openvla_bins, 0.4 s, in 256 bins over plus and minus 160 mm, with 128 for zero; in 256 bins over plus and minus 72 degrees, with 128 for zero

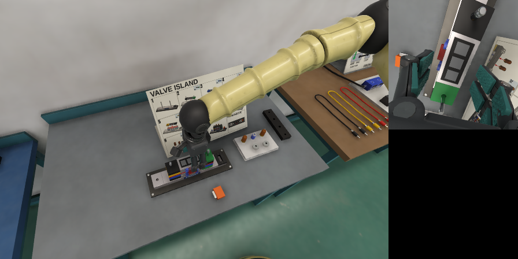R -3 101 635, -3 58 82, -39 -76 52, 73. Base. Camera 1544, 2 -58 -82

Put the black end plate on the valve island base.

196 96 154 129 110 102 166 128 128 128
